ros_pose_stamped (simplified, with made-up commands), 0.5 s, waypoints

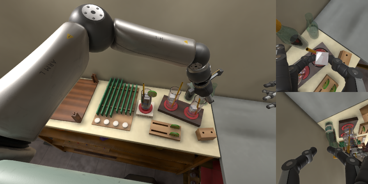R 603 -537 241, 35 60 -71, -87 50 -1, 23, tips 0 -21 145, 23 102 129, 0 20 147, -23 101 130. L 543 -249 213, 26 -44 -86, -87 -50 -1, 23, tips 0 22 144, 23 -89 140, 0 -20 146, -23 -89 140. Base. Head 8 52. Camera 130 6 721, 61 9 -79, 14 -99 0
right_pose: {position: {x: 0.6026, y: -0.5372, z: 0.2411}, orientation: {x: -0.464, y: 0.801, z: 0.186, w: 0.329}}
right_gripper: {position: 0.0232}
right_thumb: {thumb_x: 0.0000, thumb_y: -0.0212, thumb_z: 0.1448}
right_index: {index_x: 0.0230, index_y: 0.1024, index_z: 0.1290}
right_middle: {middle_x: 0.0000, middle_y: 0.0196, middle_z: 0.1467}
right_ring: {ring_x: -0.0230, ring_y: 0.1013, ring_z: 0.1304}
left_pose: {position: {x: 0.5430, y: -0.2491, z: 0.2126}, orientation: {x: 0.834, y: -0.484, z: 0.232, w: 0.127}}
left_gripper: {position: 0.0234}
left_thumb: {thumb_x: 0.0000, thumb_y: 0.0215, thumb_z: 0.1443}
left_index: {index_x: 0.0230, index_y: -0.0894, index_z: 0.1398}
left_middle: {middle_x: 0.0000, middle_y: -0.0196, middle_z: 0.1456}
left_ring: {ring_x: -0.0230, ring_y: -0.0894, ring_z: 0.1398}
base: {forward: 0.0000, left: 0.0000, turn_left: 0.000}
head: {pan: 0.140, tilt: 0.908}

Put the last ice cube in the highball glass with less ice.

right_pose: {position: {x: 0.6027, y: -0.5367, z: 0.2412}, orientation: {x: -0.464, y: 0.802, z: 0.186, w: 0.328}}
right_gripper: {position: 0.0235}
right_thumb: {thumb_x: 0.0000, thumb_y: -0.0221, thumb_z: 0.1447}
right_index: {index_x: 0.0230, index_y: 0.1021, index_z: 0.1292}
right_middle: {middle_x: 0.0000, middle_y: 0.0206, middle_z: 0.1468}
right_ring: {ring_x: -0.0230, ring_y: 0.1029, ring_z: 0.1291}
left_pose: {position: {x: 0.5430, y: -0.2457, z: 0.2115}, orientation: {x: 0.835, y: -0.483, z: 0.232, w: 0.127}}
left_gripper: {position: 0.0085}
left_thumb: {thumb_x: 0.0000, thumb_y: 0.0122, thumb_z: 0.1409}
left_index: {index_x: 0.0230, index_y: -0.0899, index_z: 0.1392}
left_middle: {middle_x: 0.0000, middle_y: -0.0051, middle_z: 0.1406}
left_ring: {ring_x: -0.0230, ring_y: -0.0899, ring_z: 0.1392}
base: {forward: 0.0001, left: -0.0001, turn_left: 0.000}
head: {pan: 0.143, tilt: 0.907}
